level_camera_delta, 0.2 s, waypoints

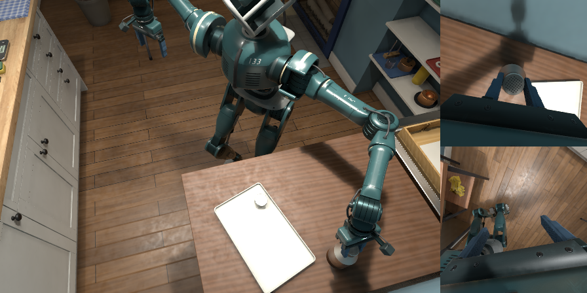R -286 733 918, 0 100 0, -80 0 60, 110. L 385 928 186, 9 95 -30, -95 0 -30, 41. Base. Camera 1918, -2 85 53, 100 3 0

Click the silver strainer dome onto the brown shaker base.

R501499497500500500500 L501509501502500500490 B500500500
